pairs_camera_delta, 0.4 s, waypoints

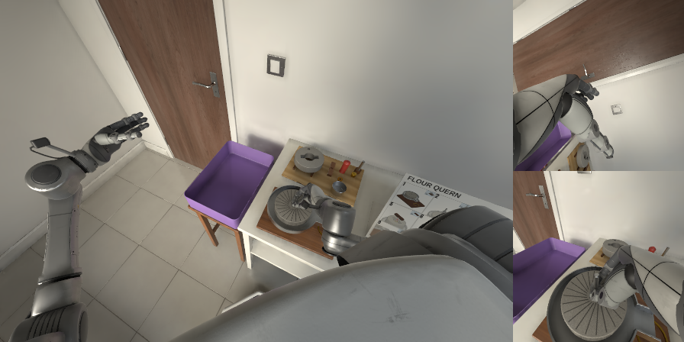R 152 112 764, -47 38 80, 33 -77 55, 9, tips 16 33 134, 17 66 135, 7 49 67, -11 47 60. L -340 -133 570, 90 -42 11, 34 53 -78, 104, tips 9 10 133, 25 -112 135, 7 -113 135, -11 -113 131. Camera 815, 0 -61 -79

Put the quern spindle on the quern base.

R: position x=+0 y=+4 z=+6 grip=-9 thumb thumb_x=+5 thumb_y=+35 thumb_z=-15 index index_x=+6 index_y=-34 index_z=-16 middle middle_x=+0 middle_y=+0 middle_z=+1 ring ring_x=+0 ring_y=+0 ring_z=+0 | L: position x=+0 y=+0 z=+0
